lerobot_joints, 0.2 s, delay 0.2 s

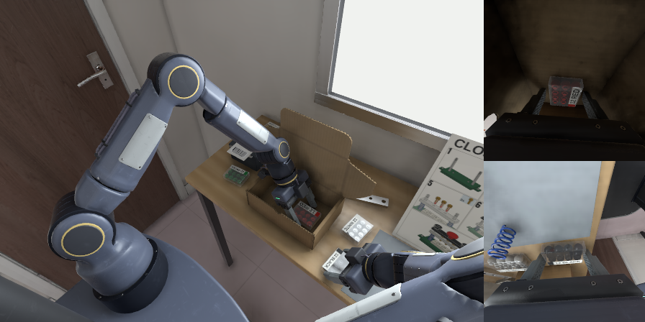R joints 20 46 -2 108 32 33 45, 426 -190 18, 5 58 -82, -100 8 0, 73. L joints -15 62 -3 91 27 28 79, 496 -38 22, 0 -49 -87, 100 0 0, 72. Torso joints 521. Base. Camera 104 -258 745, 44 52 -74, 67 -73 -11
{"right_j1.pos": 19.8, "right_j2.pos": 45.9, "right_j3.pos": -2.4, "right_j4.pos": 108.2, "right_j5.pos": 32.1, "right_j6.pos": 33.1, "right_j7.pos": 44.6, "right_grip.pos": 66, "left_j1.pos": -14.8, "left_j2.pos": 61.5, "left_j3.pos": -3.5, "left_j4.pos": 90.6, "left_j5.pos": 27.1, "left_j6.pos": 28.1, "left_j7.pos": 79.2, "left_grip.pos": 65, "t1.pos": 520.8, "forward.pos": 0.0, "left.pos": 0.0, "turn_left.pos": 0.0}

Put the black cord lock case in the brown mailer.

{"right_j1.pos": 16.5, "right_j2.pos": 40.7, "right_j3.pos": -4.0, "right_j4.pos": 109.3, "right_j5.pos": 31.0, "right_j6.pos": 36.6, "right_j7.pos": 48.5, "right_grip.pos": 56, "left_j1.pos": -16.8, "left_j2.pos": 54.8, "left_j3.pos": -5.2, "left_j4.pos": 93.2, "left_j5.pos": 26.3, "left_j6.pos": 32.0, "left_j7.pos": 80.9, "left_grip.pos": 65, "t1.pos": 520.9, "forward.pos": 0.0, "left.pos": 0.0, "turn_left.pos": 0.0}
